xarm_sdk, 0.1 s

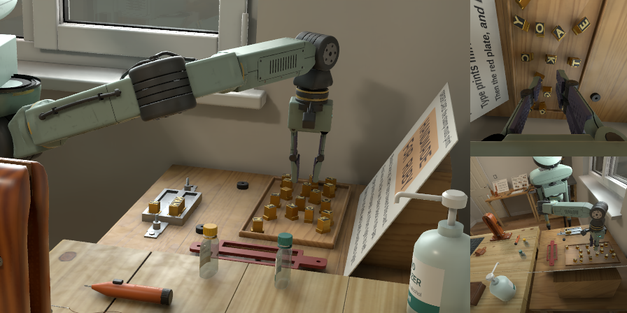R 796 93 74, -1 0 -100, -99 14 1, 28. Base. Camera 635 -1395 585, 1 95 -31, 100 0 4
arm.set_servo_cartesian([795.9, 92.8, 74.5, 179.5, -0.1, -97.9])
arm.set_gripper_position(197)
base.move(0.0, 0.0, 0.0)

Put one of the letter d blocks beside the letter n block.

arm.set_servo_cartesian([818.8, 100.6, 68.5, 179.9, -0.2, -111.4])
base.move(0.0, 0.1, 0.0)
